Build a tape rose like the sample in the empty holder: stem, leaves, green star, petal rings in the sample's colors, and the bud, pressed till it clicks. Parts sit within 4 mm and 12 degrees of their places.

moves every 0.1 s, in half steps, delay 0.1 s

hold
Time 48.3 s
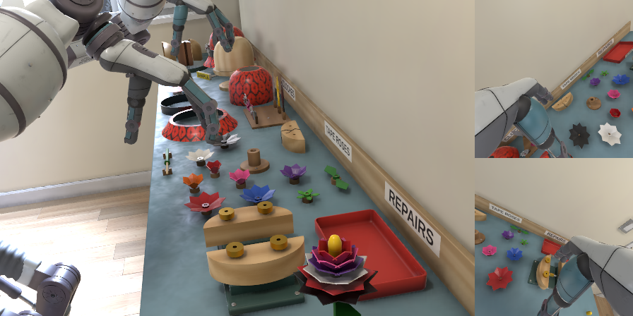C523 R466566439501600501600499490119t521486652i530630654m506630655e386556348 L470553561500600500401500511119t522514652i530370654m506370654e400549658

R500502500
hold
Re497496500 L500502500e496494501
Le493492504
Re493488498 Le491488503
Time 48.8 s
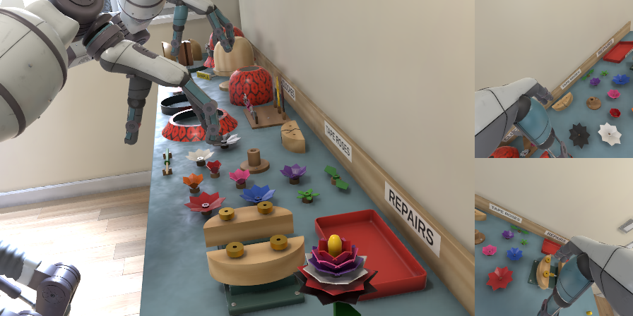C523 R466566439501600501600499490119t521486652i530630654m506630655e386556348 L470553561500600500401500511119t522514652i530370654m506370654e400549658

R500502500e492486497 L500502500e491488503
Re490484498 Le490484504
Re490486498 Le489484505
Re489482497 Le486480505
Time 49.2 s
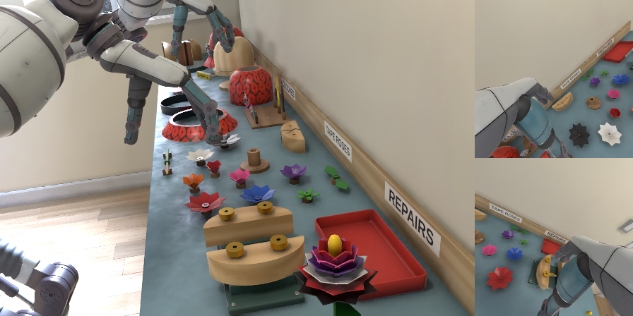C523 R466566439501600500600500490119t521486652i530630654m506630655e384553348 L470553561500600500401500511119t522514652i530370654m506370654e398546659

Re489482497 Le486480505
R500502500e486478497 Le486476505
Re486476497 L500504500e486474505
Re486476497 Le484472507
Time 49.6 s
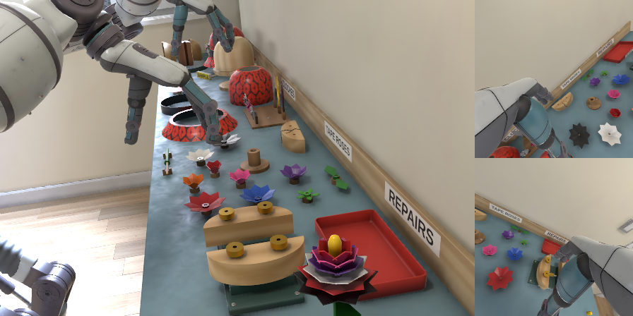C523 R466566439500600500600500490119t521486652i530630654m506630655e382549348 L470553561500600500401500511119t522514652i530370654m506370654e395541660

Re486476497 Le486474505
Re486474497 Le486472505
Re486474497 Le486472505
Re487474498 Le486470505
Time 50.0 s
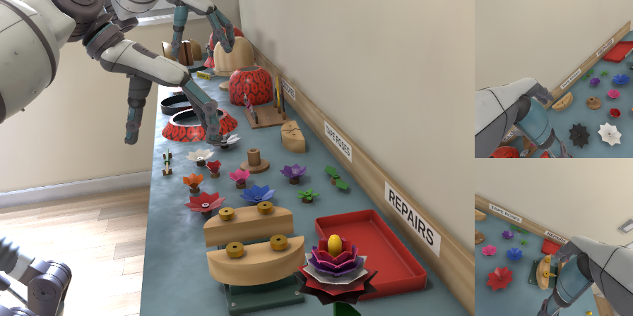C523 R466566439501600500600500490119t521486652i530630654m506630655e379543347 L470553561500600500401500511119t522514652i530370654m506370654e392535661

Re487474498 L501502501e486470505
R497502500e487474498 Le487472504
Re487476498 Le489474503
Re489476500 Le489472503
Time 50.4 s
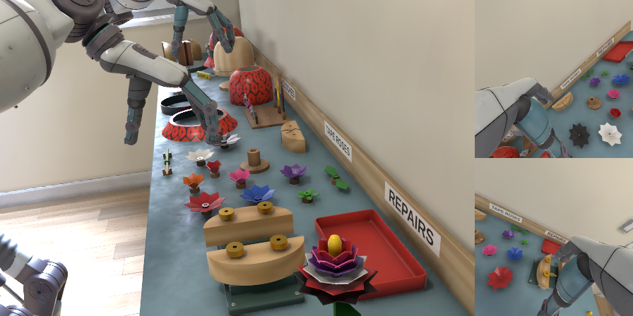C523 R466566439500600500600500490119t521486652i530630654m506630655e376537347 L470553561500600500401500511119t522514652i530370654m506370654e389529662

Re489474500 Le489470503
Re489474500 Le489470503
Re489474500 Le489472503
Re490472501 Le490472501
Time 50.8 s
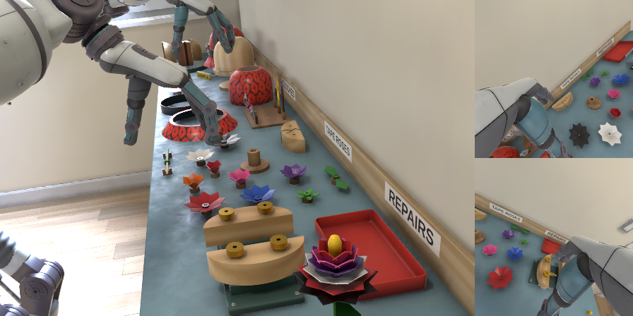C523 R466566439501600500600500490119t521486652i530630654m506630655e374532347 L470553561500600500401500511119t522514652i530370654m506370654e387523662

Re489474503 Le490472501
Re489470503 Le489468500
R500500500e487468504 L499500501e489466500
R500500500e487466504 Le489464500
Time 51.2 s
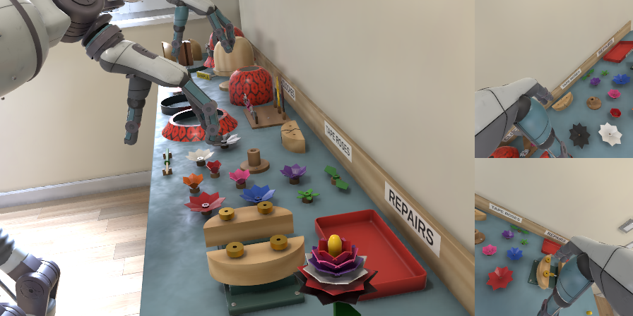C523 R466566439500600500600500490119t521486652i530630654m506630655e372526347 L470553561500600500401500511119t522514652i530370654m506370654e385516663

R500498500e487464504 Le489462500
Re487470504 L500500500e490468498
Re490476504 Le493476498
R500500500e493482504 Le494482497
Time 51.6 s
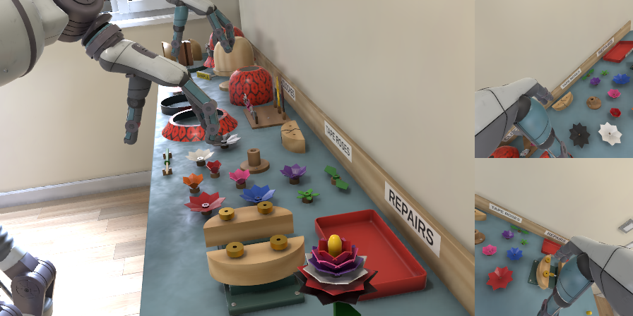C523 R466566439500600500600500490119t521486652i530630654m506630655e369519348 L470553561500600500401500511119t522514652i530370654m506370654e382508662

R500496500e494486503 L500498500
R500494500e496488501 L500494500
Re496492501
hold
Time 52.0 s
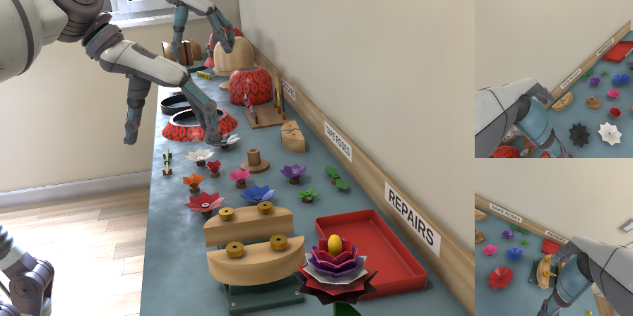C523 R466566439500600500600500490119t521486652i530630654m506630655e368515349 L470553561500600500401500511119t522514652i530370654m506370654e381505662

hold
hold
hold
hold
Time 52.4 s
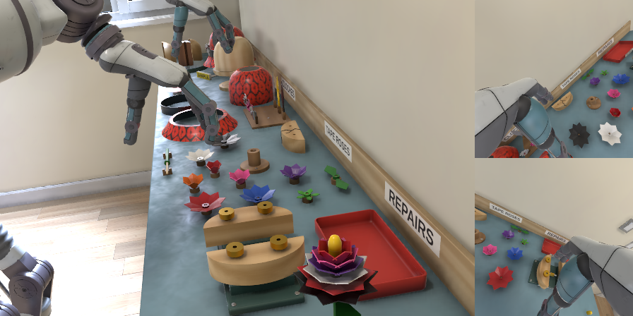C523 R466566439501600500600500490119t521486652i530630654m506630655e368515349 L470553561500600500401500511119t522514652i530370654m506370654e381505662

hold
R497498497 L500498497 B500500501
R490498490500502500500 L499498490501502499500 B502500504
R482498481500504500500 L496498482500504500500 B505500508
R475498474500504500500 L495498472500504500500 B508501512
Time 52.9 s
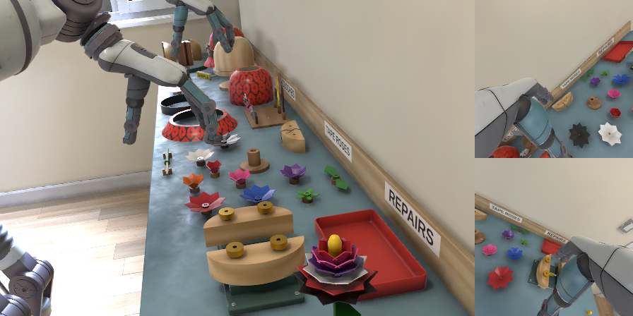C523 R466566439501600500600499490119t521486652i530630654m506630655e367515349 L469553561500600500401500511119t522514652i530370654m506370654e381505662

R470500465500506500500 L495500463500506500500 B510501515
R464500463500508500500 L494500459500508500500 B511501517
R458500457500508500500 L491500456500508500500 B512501520
R454498455500508500500 L488498453500508500500 B512501521
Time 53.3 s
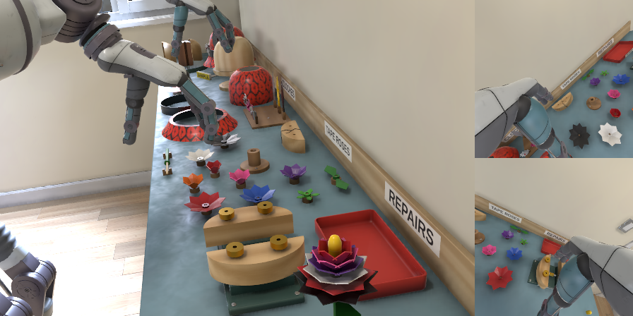C523 R466566439501600501599499490119t521486652i530630654m506630655e370513346 L470553560500600500401500511119t522514652i530370654m506370654e383506663

R454498455500508500500 L490498455500508500500 B512501520
R460498458499508501500 L491500456500508500500e527498485 B512501519
R465498464500506503500 L492500463500508500500 B511501517
R471500470501506501500 L495498469500506500500 B509501514
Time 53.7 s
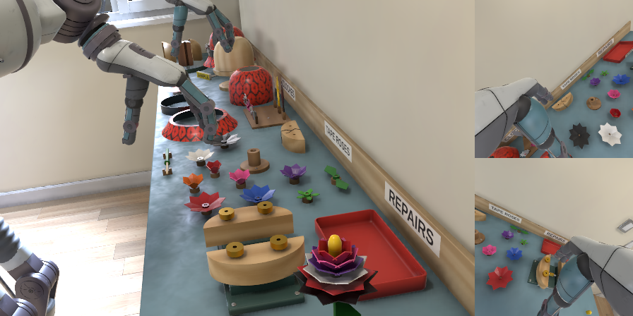C523 R466566439501600500599499490119t521486652i530630654m506630655e373510344 L469553560500600500401500511119t522514652i530370654m506370654e385507664

R476500478500504500500 L493500476 B506501511
R483498486 L495500486500502500500 B504501507
hold
hold
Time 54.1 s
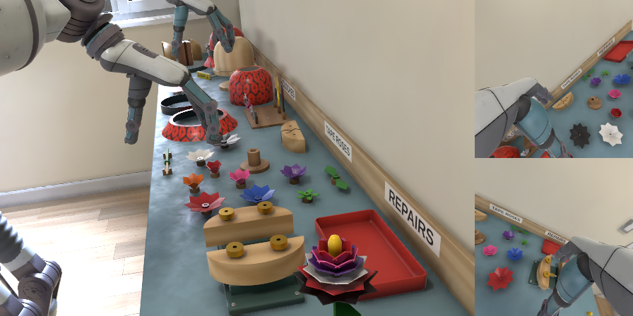C523 R466566440501600501600499491119t521486652i530630654m506630655e375508344 L470553561500600500401500510119t522514652i530370654m506370654e385508664

hold
hold
hold
L500498500
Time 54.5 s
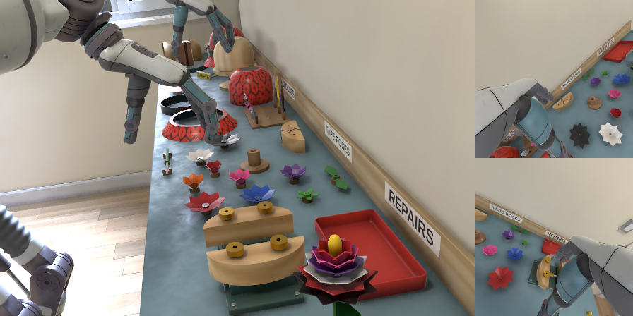C523 R466566439501600501600500491119t521486652i530630654m506630655e375507344 L470553561500600500401500511119t522514652i530370654m506370654e385508664

hold
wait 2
Li499500500m500502500
Li497500500m500524498
Li495500500m500554482
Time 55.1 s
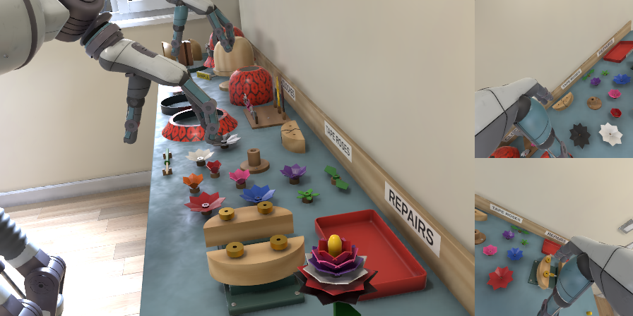C523 R466566439501600501600500491119t521486652i530630654m506630655e375507344 L470553561501600500401500511119t522514652i530370654m506370654e386508664

Li494500499m502566454
Li495500499m503546449
Lm502519464
Lm501505486
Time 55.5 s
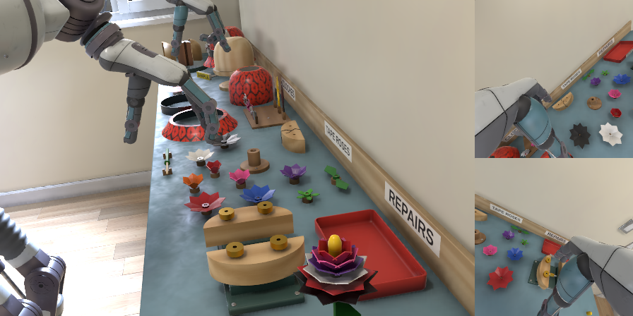C523 R466566439501600501600500491119t521486652i530630654m506630655e375507344 L470553561501600500401500511086t522514652i523374654m508441612e386508664

Lm500502492
Lm500500494
Lm500500496
hold
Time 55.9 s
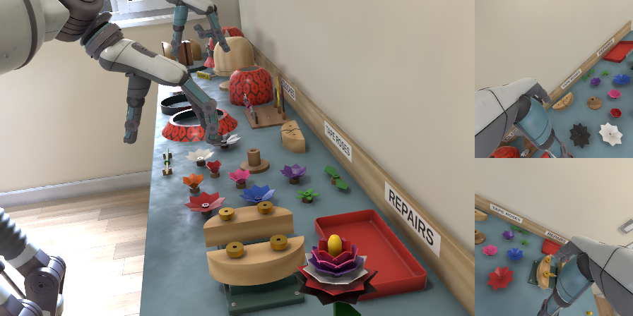C523 R466566439501600501600500491119t521486652i530630654m506630655e375507344 L470553561501600500401500511083t522514652i522376654m508446594e386508664

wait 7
Ri498500500m500484500
Ri495500500m500452488
Ri493500499m502432459
Ri494500499m503446442
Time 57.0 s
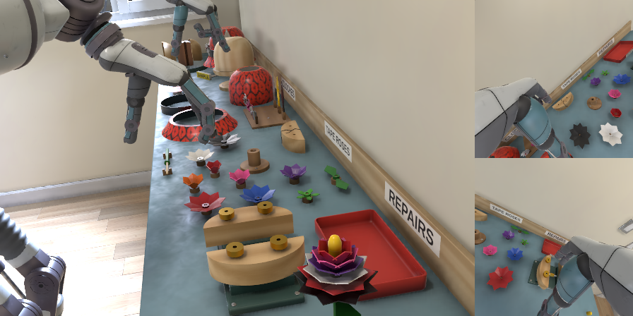C523 R466566439501600501600500491111t521486652i528629654m506608653e375507344 L470553561501600500401500511083t522514652i522376654m508446593e386508664

Rm503475455
hold
Rm500499494
Rm500500498
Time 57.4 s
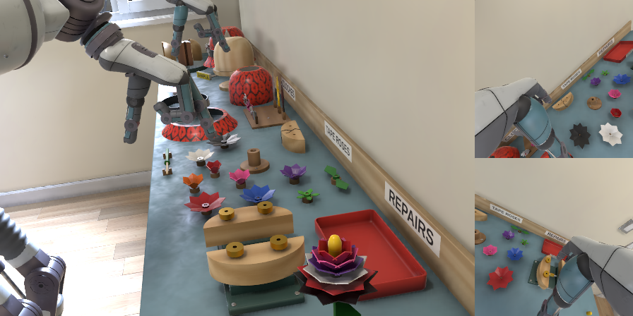C523 R466566439501600501600500491085t521486652i522629653m509554595e375507344 L470553561501600500401500511083t522514652i522376654m508446593e386508664

hold
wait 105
R503502503i500498501 L499504499i499501500
R515510516500504503500t500504501i500489502 L490520490500498497500t500497501i499504500
R531522532501508504500t500507502i500486502 L481540480500496494500t500493502i500506500
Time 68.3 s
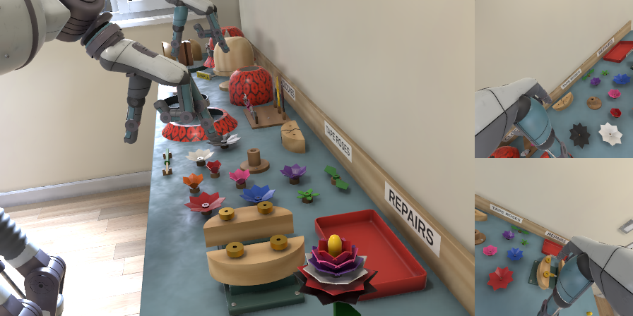C523 R466566440500600501600500490084t521486652i522628653m509554593e375508344 L469553561501600500401501510081t522514652i522378655m508446593e386508664

R550534552504512507500t500509501i500486501 L471562470500494492500t500490501i500506499
R564542563504514510500t500510501i500489500 L464576460500492489500t500489500i500506498
R568544568501516510500t500511500i500490500 L460584455502490487500t500490500i500507499e516550482
R569544569503516509500t500510499i500490494 L456586454500490486500t500490500i500508500
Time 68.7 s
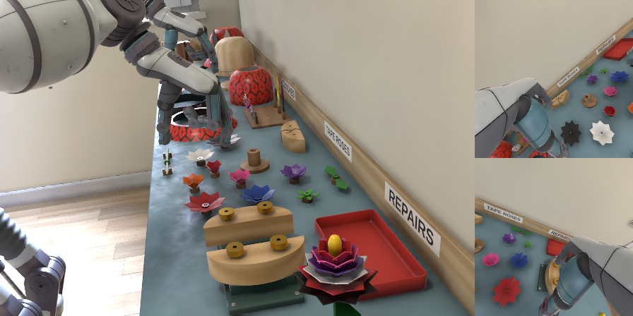C523 R477574451494600504598507481063t522498654i522609655m509554593e391515353 L462567553508600501400508505064t522501653i522388655m508446593e387515663

R568542571503516509500t500509500i501490489 L454584452500490486500t500490500i500509496
R567544569503516509500t500508499i502490484 L451584452500490489500t500490499i501510490
R568542571503516509500t500509495i502491486 L453584454500492489500t500491493i502510485e516576459
R568544571503516509500t501511488i502491492e571528585 L454586452502492487500t501490486i502509485e514578456
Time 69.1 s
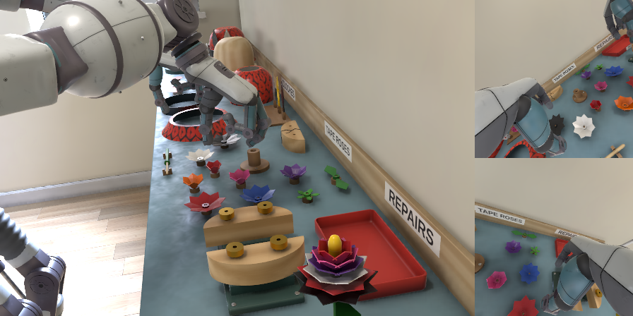C523 R492583467486599507594515469043t522510653i524594640m509554593e410524369 L453585543517599501402517497044t522489653i522402647m508446593e390530656

R569544572504516507500t502511482i501491497e565524588 L456586451500490486500t502491484i502508491e511582451
R571540571504516507500t501509485i501490500 L457584453500490486500t502494487i502509496e508582448
R569542569504518510500t501509492i501495500 L460584461500492489500t501493493i501510500e500580450
R569540569503518509500t500509497i500495500 L467580468502492490500t500492497i501505500e492570457
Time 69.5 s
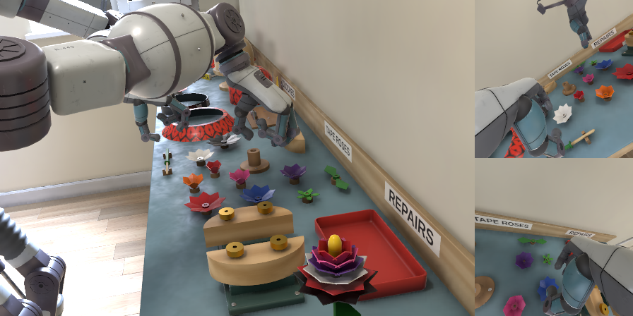C523 R507593483480597512588524459023t524524635i526583636m509554593e425530389 L444604533527596503404527490027t524477635i525413635m508446593e393547646

R571540571504516507500t500508499 L482566481502496493500t500490499i501505500e492546472
R568542571504516507500t500506500i500498500 L493546493500498497500e493522487
R561550563504516507500t500502500 L497526500i500503500
R554550553503514506500t500502500 L501508501
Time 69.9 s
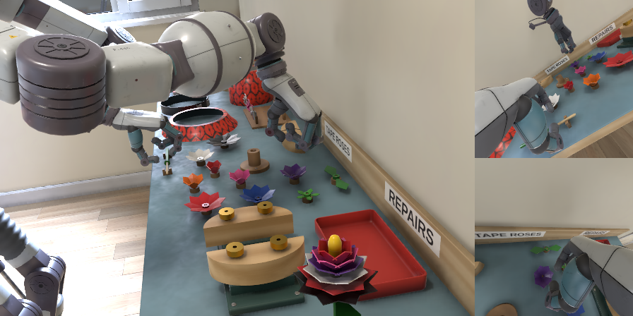C523 R522602498473595518580532449013t524534633i526580635m509554593e436535412 L440616530530595504406531487014t524467634i526420635m508446593e391558639

R533550532501510501500t500503500 Lt500498500
R514544512t500500499i500498499m500500499 Lt500497500
R503526497t501502499i501496499m500500497 Lt500501500
R500508497501500499500t500499500i500500499m499500500 Lt500500499i500503499m500500499
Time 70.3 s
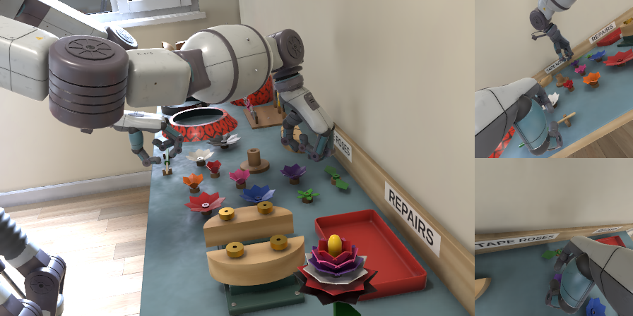C523 R528612504472594520576535445010t524535633i526579635m509554592e440538426 L440617530530595504406530487011t524464634i526420635m508446593e391559639

Rt500502500i500499500m499500500 Li500500499m500500501
R500500500i499502501m500500502 Li500501499m500499500
Rt500501500 Lt500498500i500499500m500500501
Li500499501
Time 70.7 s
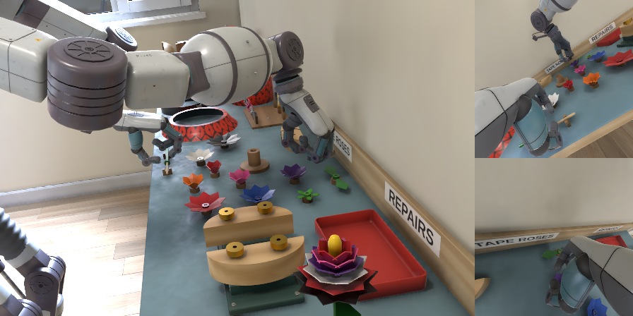C523 R528612504472594521576535445009t524537633i526578635m508554592e439539426 L440617530530595504406530487011t524464633i526421635m508445593e391559639

R500508500i500501500 L499506499
R499524501 L497518497
R497536503 L497526497499500499500
R500538503 L500524500
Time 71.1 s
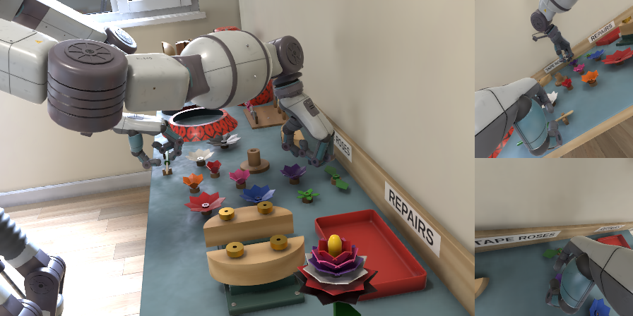C523 R527615504472594521576535445009t524537633i526580635m508554593e439539427 L440619529530595504406530487009t524463633i526421635m508446593e390559639

R503532503499502499500 L501518501
R504522504
R510510504500500500500 Lt500498501i500504500
R514504506 Lt500496501i501505500
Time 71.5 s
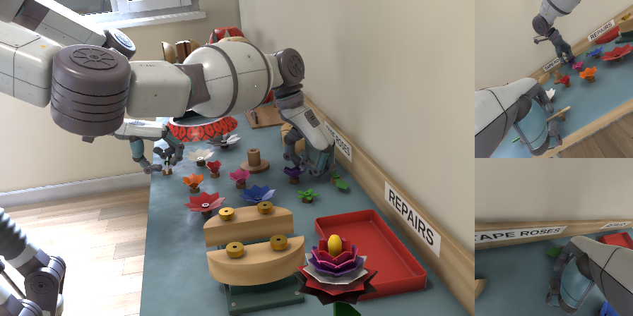C523 R528621505473594521575534444009t524537633i526580635m508554593e439542429 L440622530531595503406531486009t524463633i526421636m508446593e389561638

R517500506 Lt500496500i501505500
R515500507 Lt500496500i501505500
R515500507 Li500505500
R515500505 Lt500497500i500505500
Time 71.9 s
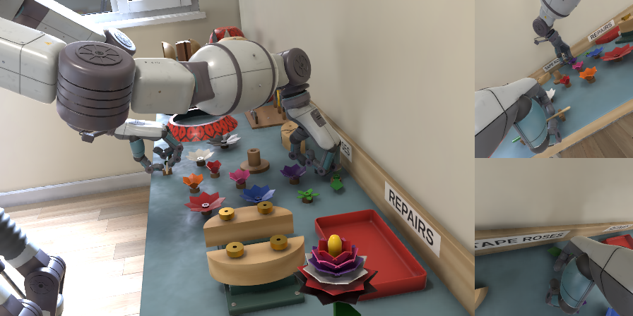C523 R532621507472594521576535444009t524537633i526580635m508554593e440541433 L440622530531595503406531486001t524458634i527427636m508446593e389561638

R511496503 Lt500496500i500505500
R504490504 Lt500496500i501505500
R499480501499500499500 Lt500496500
R499470496497500497500 Lt500500499i500501499
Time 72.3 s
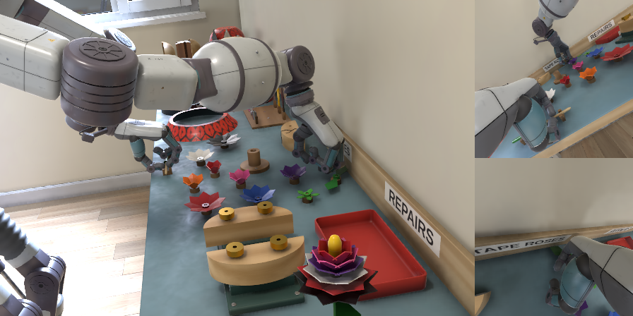C523 R534620507473594521576534444009t524537633i526580635m508554593e441540436 L440622530531595503406531486000t524455634i528433636m508446593e389561638

R505472485493502493500 Lt500498498i500503498m500500498
R515486469490504487500 Lt500497498m500501496
R519498459486506483500 Li501504498
R519502457485506481500e495504480 Lm500500496
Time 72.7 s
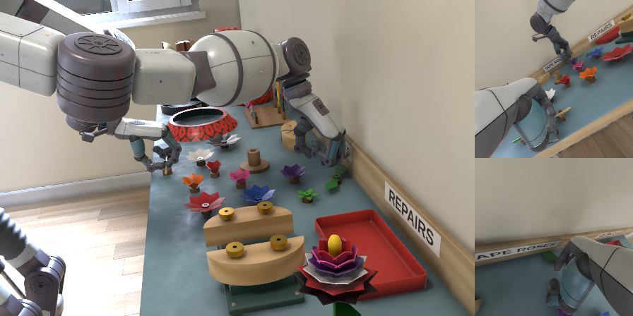C523 R536616502480597515577525441009t524537633i526580635m508554593e441538432 L440622530531595503406531486000t524454633i528433635m509446591e389561638

R518502458486506483500 Lm500500496
R519502457486506483500 Lm500500496
R519500459486506483500 Lm500500496
R516502465488504484500 Lm500500496
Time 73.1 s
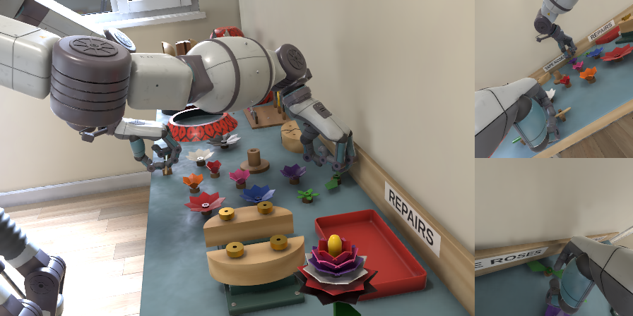C523 R541616492494600505576508435009t524537633i526580635m508554593e440538428 L440622530531595503406531486000t524453633i528434635m509446586e389561638

R510502476492502489500
R506502489496502496500 Lm500499497
hold
hold
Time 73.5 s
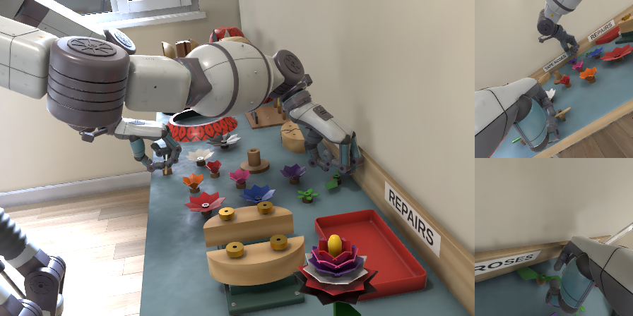C523 R543616488500600500575500434009t524537633i526580635m508554593e440538426 L440622530531595503406531486000t524453633i528434635m509446581e389561638

hold
R500514500500496500500
R500526500500492500500
R500532500
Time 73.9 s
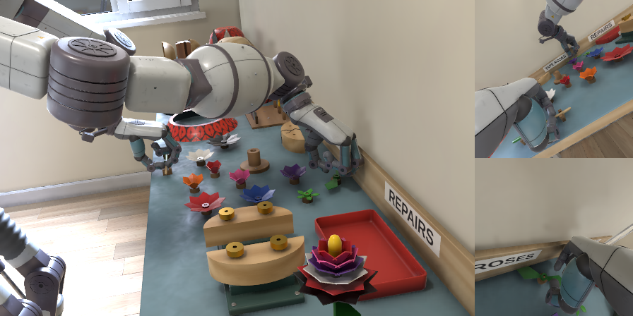C523 R543618488500600500576500435009t524537633i526580635m508554593e440538427 L440622530531595503406531486000t524453633i528434635m509445581e389561638

R503526500
R500516500
hold
R500500500
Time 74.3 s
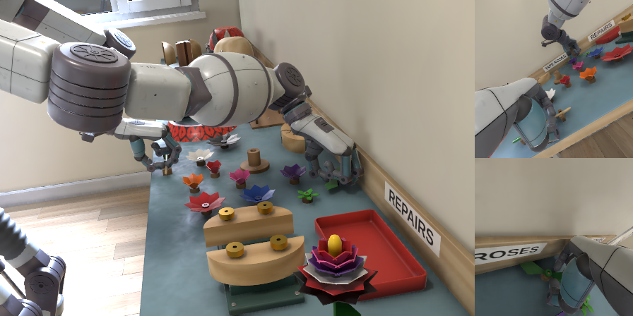C523 R543623488500600500577500436009t524537633i526580635m508554593e439540428 L440622530531595503406531486000t524453633i528434635m509445581e389561638

hold
Rt500503500i500496500
Rt500505500i501495500
Ri501495500
Ri501495500
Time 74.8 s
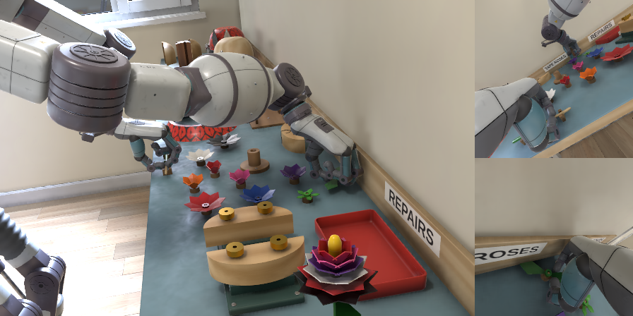C523 R543623488500600500577500436004t524540633i527576636m508554593e439540428 L440622530531595503406531486000t524453633i528434635m509445581e389561638

Rt500502500i500495500
Rt500502500i500495500
Rt500498500i500495500
Ri501495500
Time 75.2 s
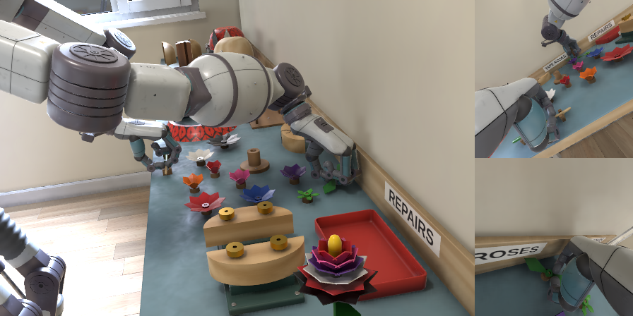C523 R543623488500600500577500436000t524542633i527570636m508554593e439540428 L440622530531595503406531486000t524453633i528434635m509445581e389561638

Rt500501500i500499499m500500499
Rm500500497
Rt500505499i500500499
Rm500500497
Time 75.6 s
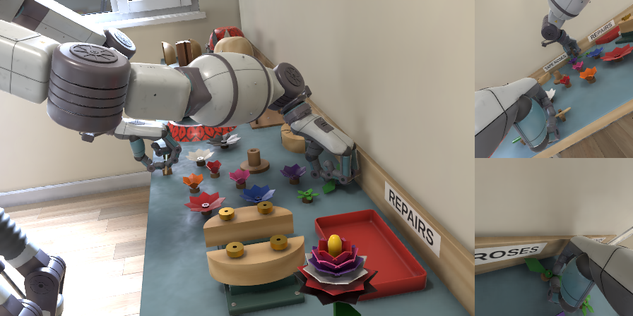C523 R543623488500600500577500436000t524542633i527569635m509554591e439540428 L440622530531595503406531486000t524453633i528434635m509445581e389561638

Rt500503499m500500498
Rm500500498 Lt501498499
hold
hold
R499486499 L499492499
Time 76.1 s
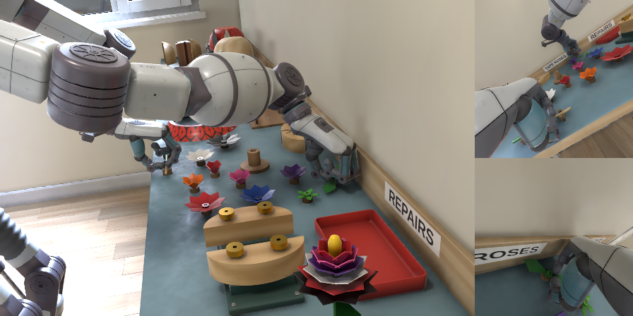C523 R543623488500600500577500436000t524543633i527569635m509554588e439540428 L440622530531595503406531486000t524453633i528434635m509445581e389561638

R496472499500498500500 L499484499e508492500
R485460495501490499500 L500480500
R469458488500480500500 L500482500
R451454481500472500500 L500480500
